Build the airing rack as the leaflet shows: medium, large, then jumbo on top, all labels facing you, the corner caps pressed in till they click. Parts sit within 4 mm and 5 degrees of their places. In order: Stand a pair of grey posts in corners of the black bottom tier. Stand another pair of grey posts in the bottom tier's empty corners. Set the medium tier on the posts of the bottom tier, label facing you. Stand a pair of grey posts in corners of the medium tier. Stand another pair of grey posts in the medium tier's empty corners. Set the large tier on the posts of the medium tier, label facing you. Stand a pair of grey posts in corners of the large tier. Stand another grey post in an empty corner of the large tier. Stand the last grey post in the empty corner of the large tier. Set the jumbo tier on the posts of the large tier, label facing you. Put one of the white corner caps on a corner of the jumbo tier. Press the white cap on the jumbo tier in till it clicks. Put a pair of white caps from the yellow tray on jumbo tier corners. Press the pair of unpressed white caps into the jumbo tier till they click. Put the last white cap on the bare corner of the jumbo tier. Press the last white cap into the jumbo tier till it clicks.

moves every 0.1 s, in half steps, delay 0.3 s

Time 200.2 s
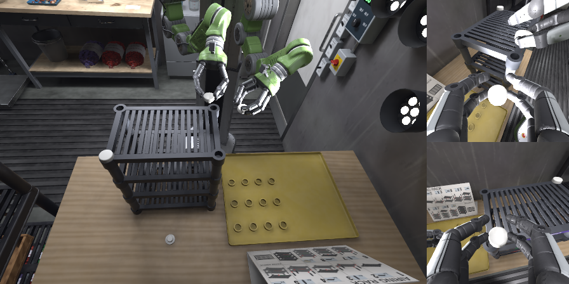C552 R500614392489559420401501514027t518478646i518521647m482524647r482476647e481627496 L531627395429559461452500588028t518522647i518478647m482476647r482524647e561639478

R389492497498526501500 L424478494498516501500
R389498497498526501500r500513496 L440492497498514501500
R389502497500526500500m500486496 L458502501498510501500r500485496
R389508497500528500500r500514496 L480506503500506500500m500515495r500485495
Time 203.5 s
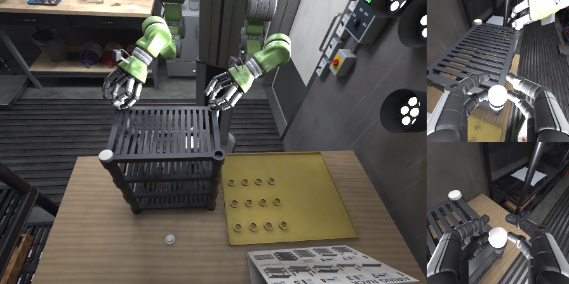C552 R427622388447559439425500566027t518478646i518521647m482523647r482477647e462629490 L506622393424559474468500595028t518522647i518478647m482477647r482524647e555635468

Rm500483494
Lm500518493
Rr500517494
Rt500494500i500505499m500489495r500511494 Lt500505500i500495500m500513494r500487494
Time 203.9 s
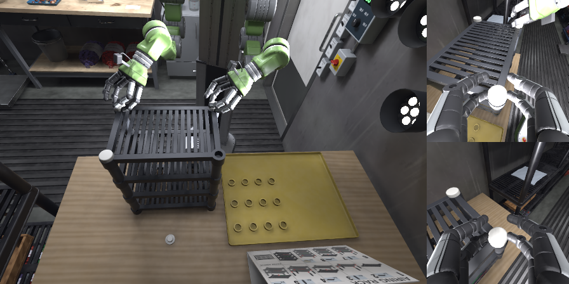C552 R427624388447559439425500566032t518476646i518524647m482523646r482476647e462630491 L506624393424559474468500595031t518524647i518476647m482476646r482523647e555637469

Rt500489500i500511500m500496497r500504496 Lt500511500i500489500m500506496r500494496
Rt500486500i500514500m500503498r500498497 Lt500514500i500486500m500499497r500501497
Ri500511500m500506499r500495499 Lm500497499r500504499
Rm500508500r500493500 Lm500495500r500506500
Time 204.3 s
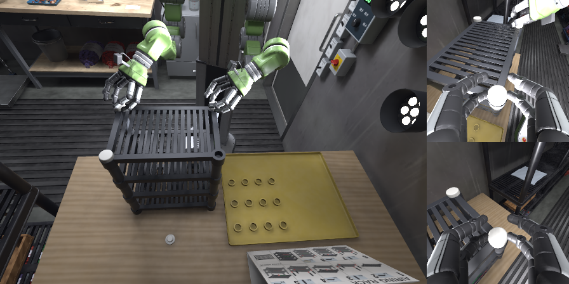C552 R427624388447559439425500566037t518473647i518526646m482523646r482476646e462630491 L506624393424559474468500595036t518526647i518474647m482476646r482523646e555637469

Rm500510501r500490502 Lt500502500i500497500m500493501r500508501
Rm500510502r500490502 Lm500490502r500511502
Rr500492502 Lm500490502r500509502
Rm500505501
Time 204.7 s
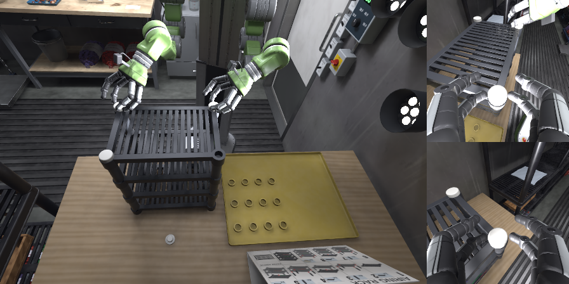C552 R427624388447559439425500566061t518462646i518538647m482530645r482471644e462630491 L506624393424559474468500595060t518538647i518462647m482472644r482528644e555637469

Lr500503501
Rm500501500 Lr500502500
hold
hold
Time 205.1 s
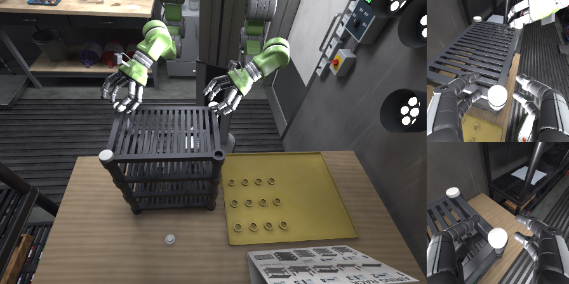C552 R427624388447559439425500566061t518461646i518539647m482539646r482461646e462630491 L506624393424559474468500595061t518539647i518461647m482462646r482538647e555637469

R500490503 L500490503498500501500
R500482503 L500480503
R500478503 L500478503
R501482504 L500480503
R501488504
hold
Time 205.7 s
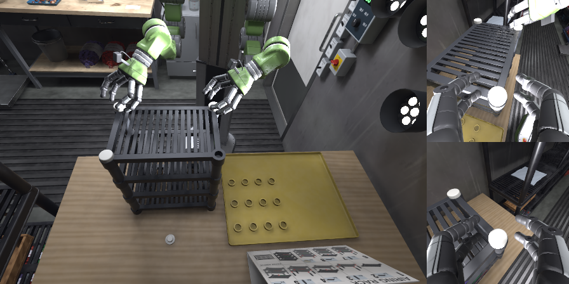C552 R427622388447559439425500566061t518461646i518539647m482539646r482461646e462629490 L506622393423559474468500595061t518539647i518461647m482461646r482539647e555636468

hold
Rt500503500i500497500m500497500r500503500 Lt500497500i500503500m500503500r500497500
Rt500508500i500492500m500492500r500508500 Lt500491500i500508500m500508500r500492500
Rt500512500i500488500m500488500r500512500 Lt500488500i500512500m500512500r500488500
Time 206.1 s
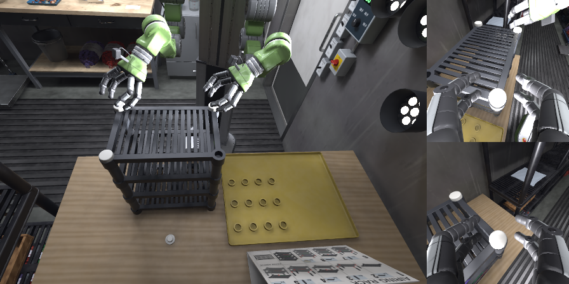C552 R427620388447559439425500566061t518461646i518539647m482539646r482461646e462628490 L506620393423559474468500595061t518539647i518461647m482461646r482539647e555634467

Rt500512500i500488500m500488500r500512500 Lt500488500i500512500m500512500r500488500
Rt500512500i500488500m500488500r500512500 Lt500487500i500513500m500512500r500488500
Rt500512500i500488500m500488500r500512500 Lt500487500i500513500m500512500r500488500
Rt500512500i500488500m500488500r500512500 Lt500488500i500513500m500512500r500488500
Rt500503499i500495499m500495499r500505499 Lt500494500i500506500m500507500r500493500
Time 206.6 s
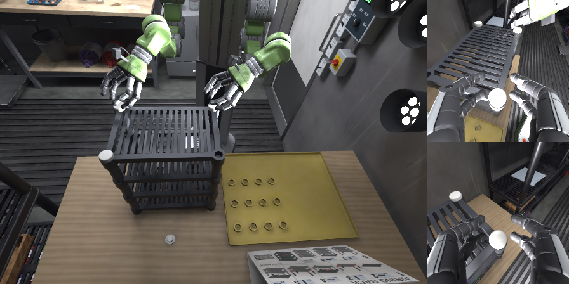C552 R427620388447559439425500566040t518473647i518529647m482529647r482471647e462628490 L506620393423559474468500595040t518527647i518471647m482471647r482529647e555634467

Rt500512495i500482493m500482493r500518493 Lt500497500i500505500m500505500r500495500
Rt500502500i500496500m500496500r500504500 Lt500497499i500504498m500503499r500497499
Rt500506498i500491497m500491497r500509497 Lt500493497i500510496m500508497r500492497
Rt500513494i500482491m500482491r500518491 Lt500499499i500502499m500501499r500498499
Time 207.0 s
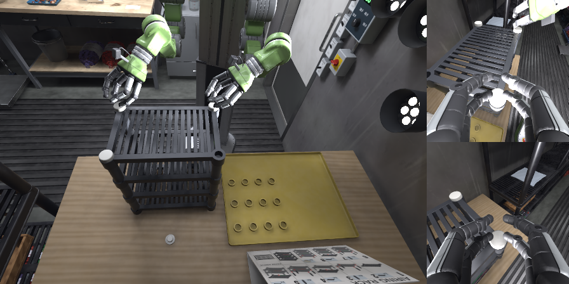C552 R427620388447559439425500566014t518486646i518516647m482516647r482484647e462628490 L506620393423559474468500595012t518513647i518485647m482484647r482516647e555634467

Rt500499501i500500501m500500501r500500501 Lt500502501i500499501m500500501r500499501
R500502503t500505499i500492497m500491497r500509497 L500502503i500496502
R500506503t500495503i500507504m500506503r500494503 L500504503
R500508503 L500506503
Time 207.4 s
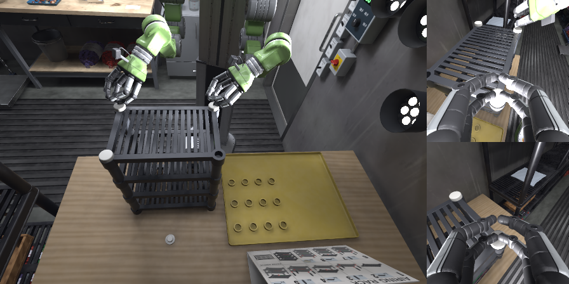C552 R427620388447559439425500566000t518493643i518505643m482506643r482494643e462628490 L506620393423559474468500595001t518508645i518492645m482490645r482510645e555634467

R500506503 L498506504
hold
Rm500502501r500498501
R498502501m500502501r500498501 Lm500501500r500501500
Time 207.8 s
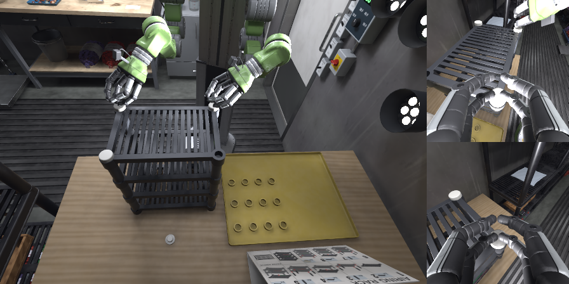C552 R427621388447559439425500566003t518490646i518509646m482509645r482491645e462628490 L506621393423559474468500595007t518512647i518488646m482488647r482512647e555635468

hold
Rm500503501r500498501
L498504501
Rm500503502r500497502 L497512500r500501500
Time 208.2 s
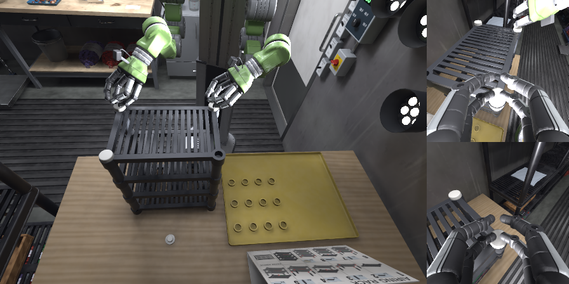C552 R427621388447559439425500566008t518488647i518512647m482511646r482489646e462628490 L506621393423558474468500595008t518512647i518488646m482487647r482511646e555635468

L496520501m500501500
L493528500m500501500r500501501
L492534499
L493534498
Rm500501500r500499500 Lr500503502
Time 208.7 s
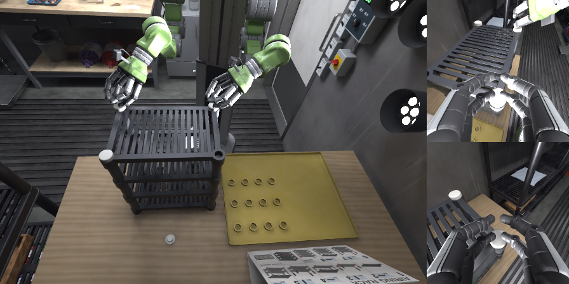C552 R427621388447559439425500566008t518488647i518512647m482512647r482488647e462628490 L506621393423558473468501595008t518512647i518488646m482487646r482512646e555636468

Lm500504501
R496506495 Lr500504502
R496514495r500500499 L495526496
R495522494 L498518497m500504501r500504503
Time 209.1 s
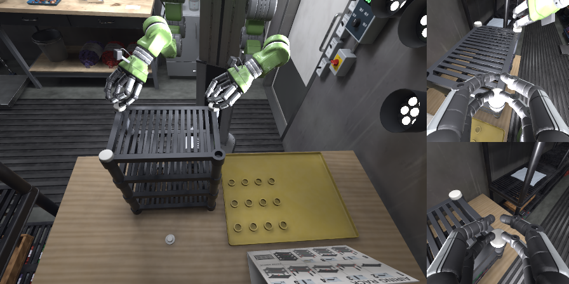C552 R427621389447559439425500566008t518488647i518512647m482513647r482487648e462628490 L506622393423557472468502595008t518512647i518488646m482486646r482510645e555636468

R492530493m500500499 L498510497m500504500r500504503
R492536493 L499504498m500504500r500504502
R492538493m500500501r500501500 L499502498
Rr500502501 Lm500503499r500504501
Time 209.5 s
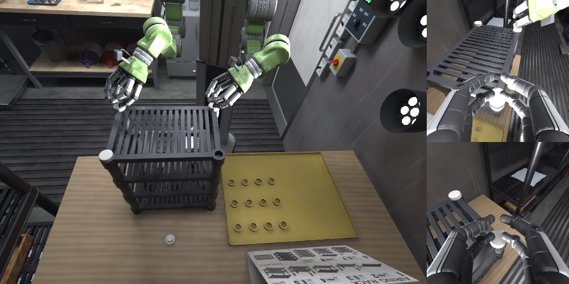C552 R427622389446558439425501566008t518488647i518512647m482513646r482487646e461629490 L506621393423558473468502595008t518512647i518488646m482487647r482511646e555636468

Rm500499502 Lm500500499r500504501
R494536492 Lm500498500
R495528494r500503501 Lm500497500
R496520495
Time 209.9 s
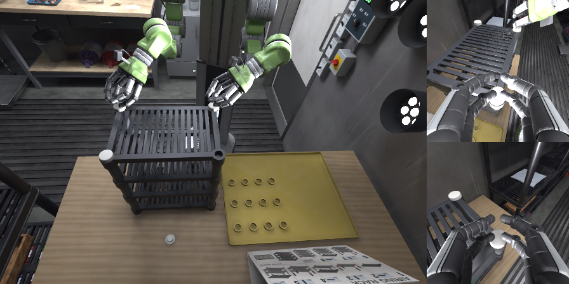C552 R427622389446557438425501566008t518488647i518512647m482513646r482486646e461630490 L507621394423558473468501595008t518512647i518488646m482491647r482513647e555635468

R498512497m500499501
R497506500 Lr500502500
R497504500r500502500
Rm500498500
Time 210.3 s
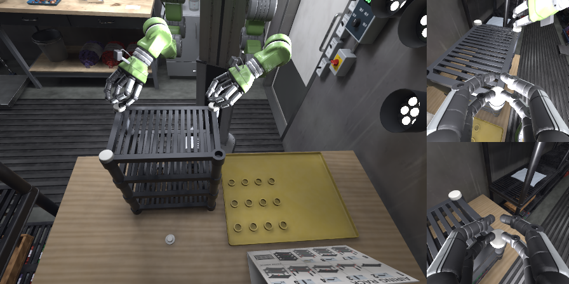C552 R427621389446558439425501566008t518488647i518512647m482513647r482487647e461629490 L507621393423558474468500595008t518512647i518488646m482488646r482513647e555635468

Rm500498500 Lr500500501
Lr500499500
R498504501t500498500i500503500m500501500r500499499 L497500502t500503500i500497500m500497500r500502500
R498494501t500492500i500508500m500507500r500492499 L497488502t500509500i500491500m500491500r500509500
R498480501t500487500i500513500m500515499r500484499 L498472501t500514500i500486500m500486500r500516500
R498460501502500503500t500484500i500517500m500520499r500481500 L506464501t500516500i500483500m500483500r500517500
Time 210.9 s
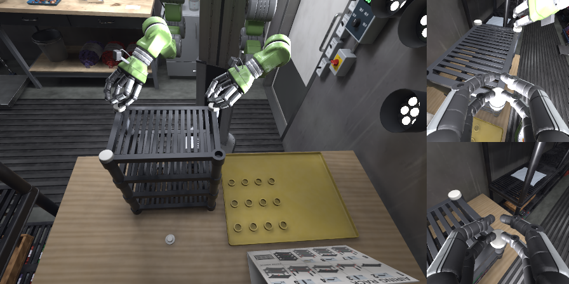C552 R427621388447559439425500566008t518488647i518512647m482512647r482489647e462628490 L506621393423559474468500595008t518512647i518488646m482488646r482514647e555635468

R501448504504500505500t500485500i500516500m500517499r500483500 L516468501500498503500t500514500i500485500m500485500r500513500
R502450506m500510500 L543480498499490506500
R501462504497500500500r500495500 L574490496499484508500e526510508
R501472504496500498500 L596496492496480508500
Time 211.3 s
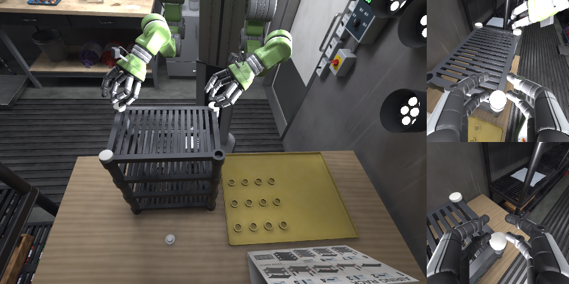C552 R427618388446559440425499566032t518475647i518523647m482524647r482476646e462626488 L506617392423559474468500595033t518525647i518476647m482476647r482527647e555632466

R500478503498500497500 L603498489496478508500
R500484503 L605498487494476509500
R498492501 L605500487494476509500
L605500487495476506500
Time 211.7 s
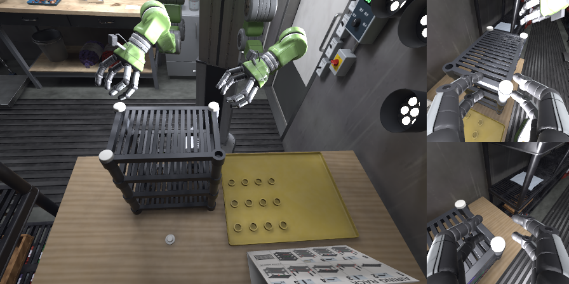C552 R427609388446559440425499566052t518466647i518534647m482534647r482466646e462622486 L520614391424554465458499591051t518534647i518466647m482466647r482534647e560633468

R498498504 L605500487496478505500
L605500487495478504500
L605500487497478502500
L607500486498478501500
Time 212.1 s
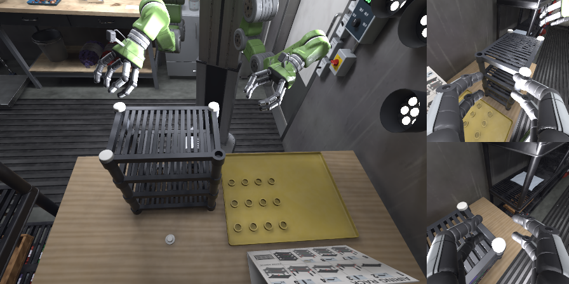C552 R427607388446559439425500566052t518466647i518534647m482534647r482466646e461620485 L544614387428548450443499582052t518534647i518466647m482466647r482534647e567635472

L607500486498478501500
L605500487497480500500
L604500486499480498500
L602502487502480499500
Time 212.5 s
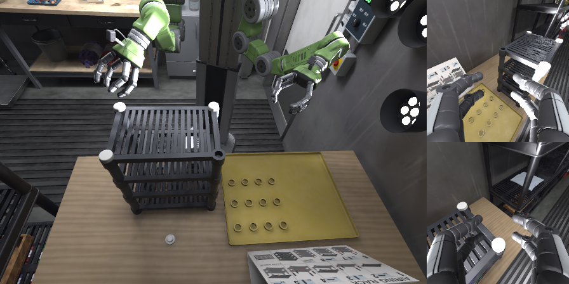C552 R427607388446559439425500566052t518466647i518534647m482534647r482466646e461620485 L567614384435545439431499572052t518534647i518466647m482466647r482534647e574634472

L599500487500480497500
L586500489499482498500
L568500492499486498500
L542498496
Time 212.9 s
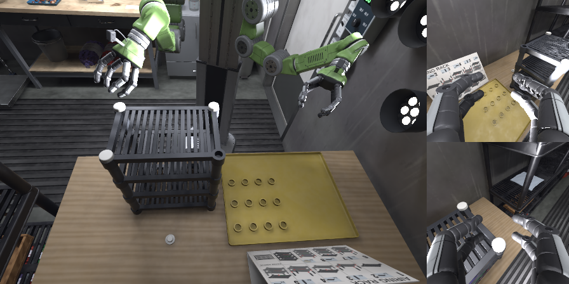C552 R427607388446559439425500566052t518466647i518534647m482534647r482466646e461620485 L590614380444545430421499562052t518534647i518466647m482466647r482534647e582631470

L520496500502494499500
L506496501
L501498502
L500498503
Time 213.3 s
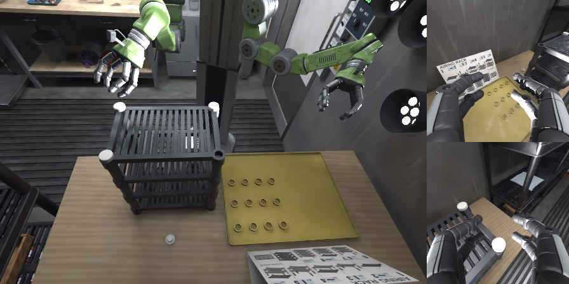C552 R427607388446559439425500566052t518466647i518534647m482534647r482466646e461620485 L606615378451545425416500554052t518534647i518466647m482466647r482534647e589629469

hold
hold
hold
hold
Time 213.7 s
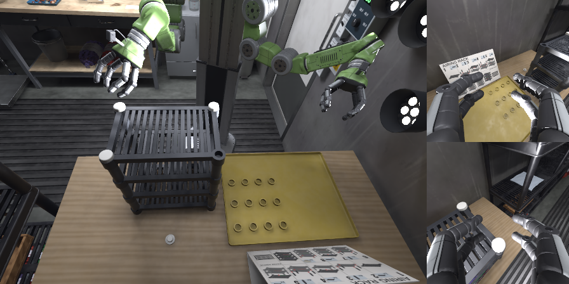C552 R427607388446559439425500566052t518466647i518534647m482534647r482466646e461620485 L607615377453546425415500553052t518534647i518466647m482466647r482534647e589628469

hold
hold
R496500505 L495498504
hold
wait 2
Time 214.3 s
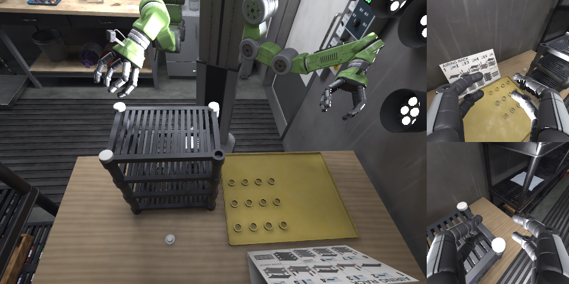C552 R427607388446559439425500566052t518466647i518534647m482534647r482466646e461620485 L607615377453546424415500553052t518534647i518466647m482466647r482534647e589628469

B500502497
B500508488
B501516475
B502524461
L506502498 B503532450
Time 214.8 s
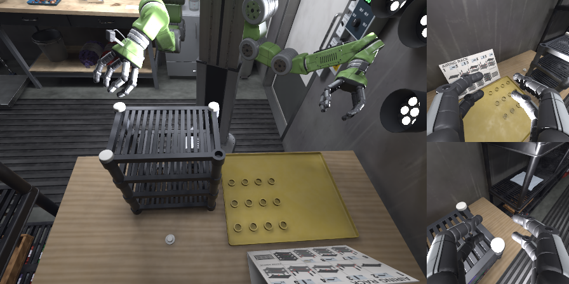C552 R426607389446559440425500567052t518466647i518534647m482534647r482466646e461620485 L606615377452546425415500553052t518534647i518466647m482466647r482534647e589629468

B504539440
B504543433
B505546427
B505548424
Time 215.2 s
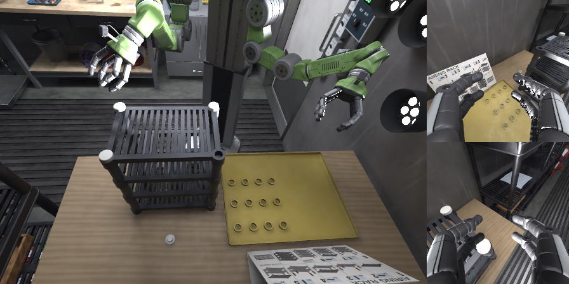C552 R418607396439559447434500575052t518466647i518534647m482534647r482466646e465620487 L595614362443546431423500563052t518534647i518466647m482466647r482534647e590628457

B505548424
R495500504 B505547426
B505544430
B504540437
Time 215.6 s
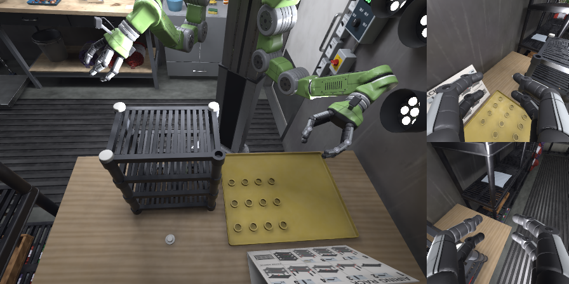C552 R409607411429559461452500588052t518466647i518534647m482534647r482466646e474620490 L575615339430546445438499579052t518534647i518466647m482466647r482534647e590628434

B503534447
B502527458
B502519470
B501511483
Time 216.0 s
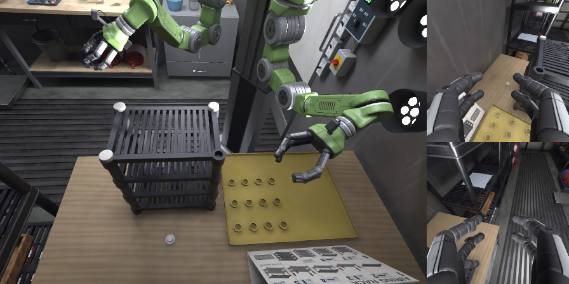C552 R403607426423559476471500596052t518466647i518534647m482534647r482466646e482620491 L551615322420546460455499589052t518534647i518466647m482466647r482534647e584628412

hold
hold
hold
hold
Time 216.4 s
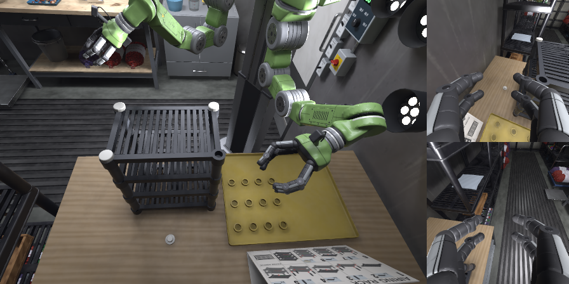C552 R401607432421559483478500598052t518466647i518534647m482534647r482466646e486620490 L540615317417546467462499593052t518534647i518466647m482466647r482534647e580629402

hold
hold
hold
hold
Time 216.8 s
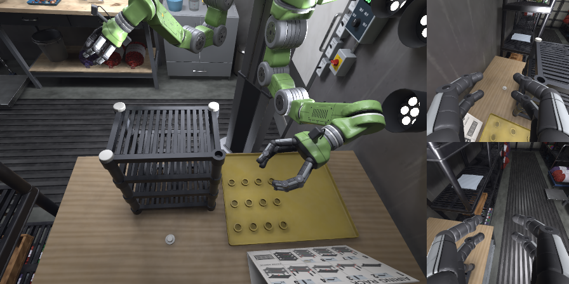C552 R401607433421559482478500598052t518466647i518534647m482534647r482466646e486620490 L540614318418546466462500593052t518534647i518466647m482466647r482534647e580628402

hold
hold
R501502504 L501502504
R501512502e499512498 L501512502e500512497
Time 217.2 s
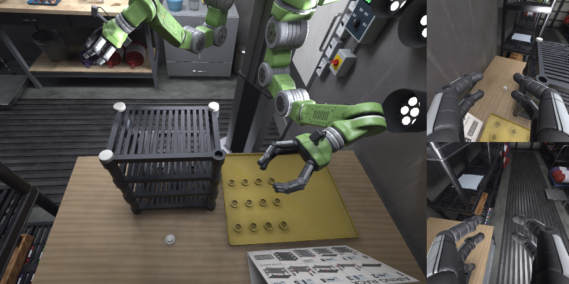C552 R401607432421559482478500598052t518466647i518534647m482534647r482466646e486620490 L541615317418546467462499593052t518534647i518466647m482466647r482534647e580628402

R503522500e499524498 L501522502e500524497
R501532502e499534498 L501530502e500534497
R500538503e499540498 L501538504e500540500
R499548506e500546500 L501546504e498546501
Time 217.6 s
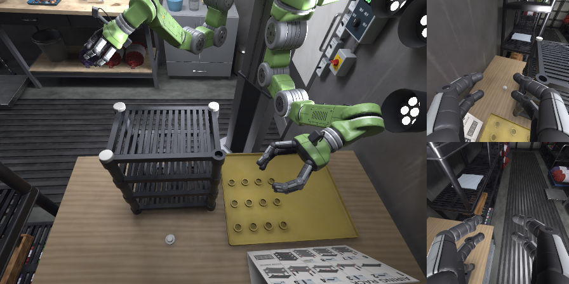C552 R401609432421559482478500598052t518466647i518534647m482534647r482466646e486621490 L541617318418546467462500593052t518534647i518466647m482466647r482534647e580629402

R499552506e501548502 L501550504e498548501
R501550504e500548500 L501548504e500546500
R502544503e500546500 L501544504e500546500
R502542503e499544498 L501542502e499544498
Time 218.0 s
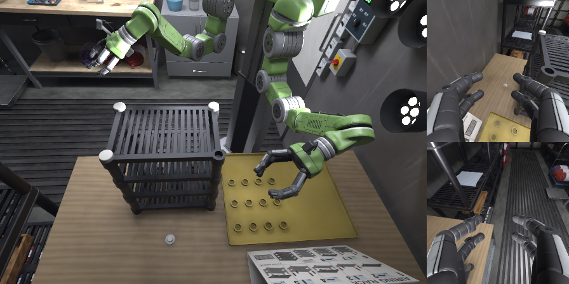C552 R401619432421559482478500598052t518466647i518534647m482534647r482466646e486630490 L541626318418546467462500593052t518534647i518466647m482466647r482534647e580638402

R502542503e499544498 L501542502e499544498
R500542503e499544498 L501542504e499544498
R500544503e499544498 L501542504e499546498
R501544504e499544498 L501540504e499544498
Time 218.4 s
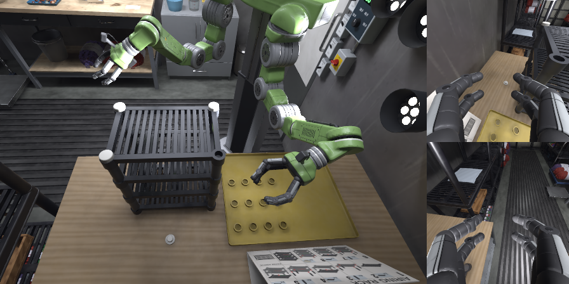C552 R401629432421559482478500598052t518466647i518534647m482534647r482466646e486640491 L541636317417545466462500593052t518534647i518466647m482466647r482534647e580648403

R501544504e500544500 L501542504e499544498
R501540504e499542498 L500540503e499542498
R501540504e499542498 L500540503e499542498
R502542503e499542498 L501540504e499542498
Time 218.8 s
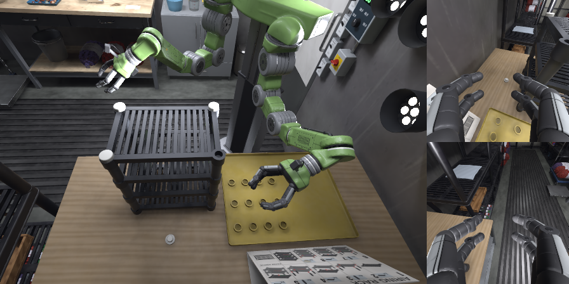C552 R401639432421559482478500598052t518466647i518534647m482534647r482466646e486650490 L541646318418546466462500593052t518534647i518466647m482466647r482534647e580658402

R501542502e499542498 L502540503e499542498
R500540503e499540498 L501540502e500542497
R501538504e499540498 L500538503e499540498
R501538504e499540498 L501538504e499540498
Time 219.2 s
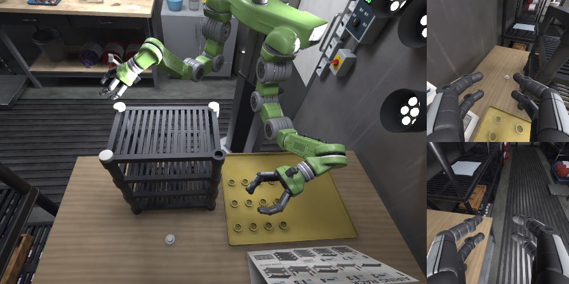C552 R401648432421559482478500598052t518466647i518534647m482534647r482466646e486659491 L541655318418546467462500593052t518534647i518466647m482466647r482534647e580667403

R501538504e499540498 L501538504e499540498
R500538503e499540498 L501538504e499540498
R501538502e499538498 L500536503e499540498
R501536502e499538498 L501534502e500538497
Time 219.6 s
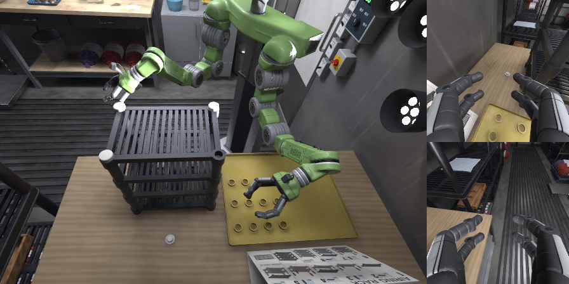C552 R401657432421559482478500598052t518466647i518534647m482534647r482466646e486668490 L541664318418546467462500593052t518534647i518466647m482466647r482534647e580676403

R501530504e499534498 L501530502e500536497
R501522504e498528497 L501522504e499530496
R501512504e498516497 L501512504e500518497
hold
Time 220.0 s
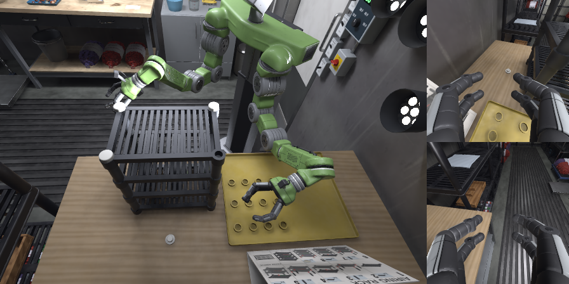C552 R401665432421559482478500598052t518466647i518534647m482534647r482466646e486676490 L541672318418546467462500593052t518534647i518466647m482466647r482534647e580684402

hold
hold
hold
L486508498500504500500
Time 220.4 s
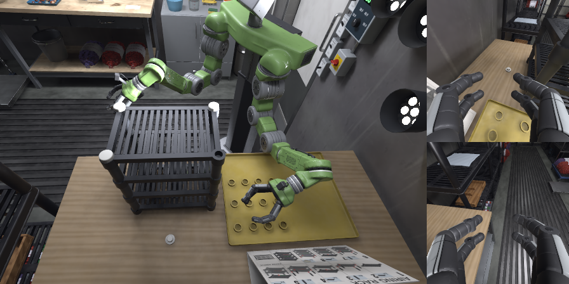C552 R401667432421559482478500598052t518466647i518534647m482534647r482466646e486680490 L541674318418546466462500593052t518534647i518466647m482466647r482534647e580688402

L471518491500508500500
L448534483498514501500
L429546475498520501500
L415554473500522503500
L412556475500520503500
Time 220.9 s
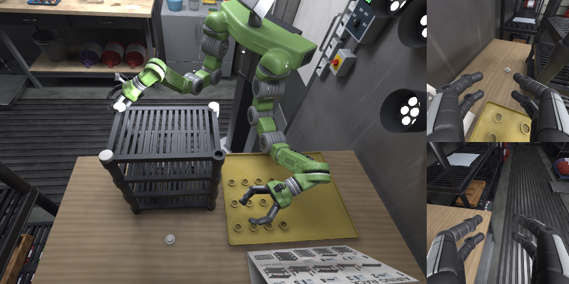C552 R401667432421559482478500598052t518466647i518534647m482534647r482466646e486680490 L538677317417546469465499594052t518534647i518466647m482466647r482534647e579689401

L412556478498518501500
R501500504 L410554482498518501500
L409554487498516501500
L407556491498514501500
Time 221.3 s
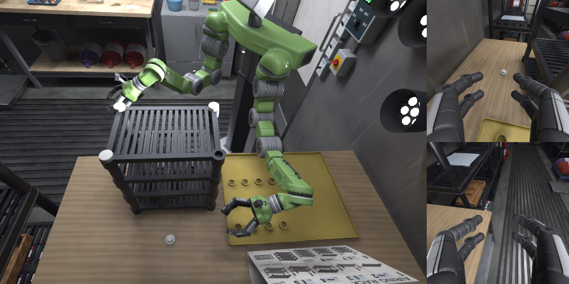C552 R401667432421559482478500598052t518466647i518534647m482534647r482466646e486680490 L521688311412544482480499598052t518534647i518466647m482466647r482534647e573689394

L406554497498510501500
L407552501498508501500
L406552504498506501500
L408550506498504501500
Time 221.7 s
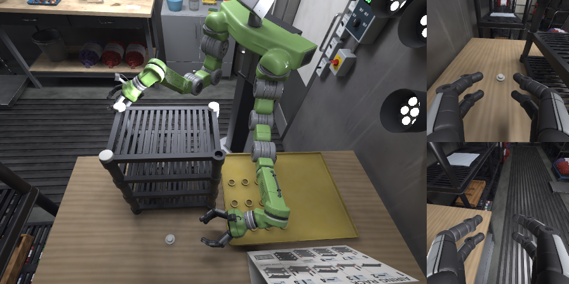C552 R401667432421559482478500598052t518466647i518534647m482534647r482466646e486680490 L501700307410543494493499600052t518534647i518466647m482466647r482534647e565689387

L414544508498502501500
L427534509
L450522507
L472512506
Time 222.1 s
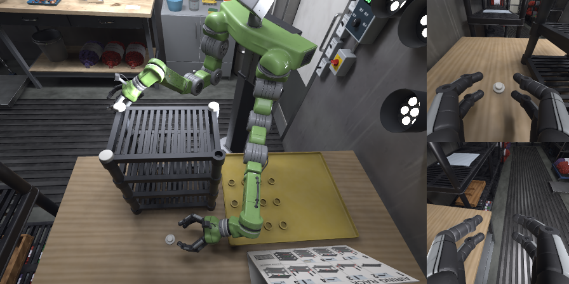C552 R401667432421559482478500598052t518466647i518534647m482534647r482466646e486680490 L481712308410543499499499600052t518534647i518466647m482466647r482534647e555689384

L486504505
L495500504
hold
L500498503
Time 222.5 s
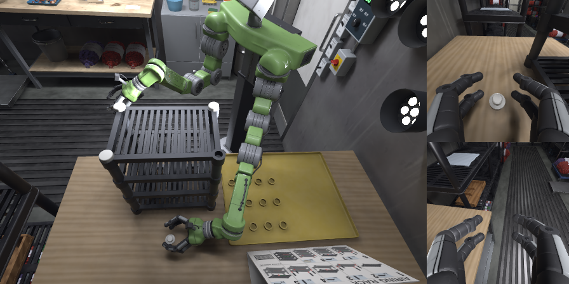C552 R401667432421559482478500598052t518466647i518534647m482534647r482466646e486680490 L469718309409542499499500600052t518534647i518466647m482466647r482534647e550688383

hold
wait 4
L504498502
hold
hold
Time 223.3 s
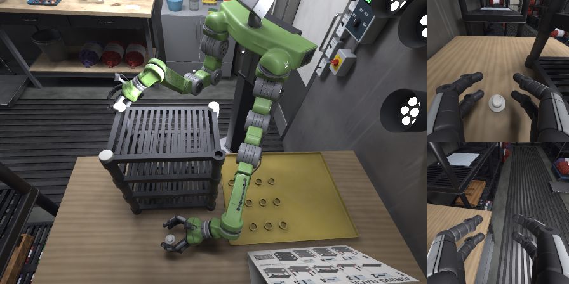C552 R401667432421559482478500598052t518466647i518534647m482534647r482466646e486680490 L468718308409542499499500600052t518534647i518466647m482466647r482534647e549689383

L500496503
hold
L501498504
L501510504
L500524503
L500534503
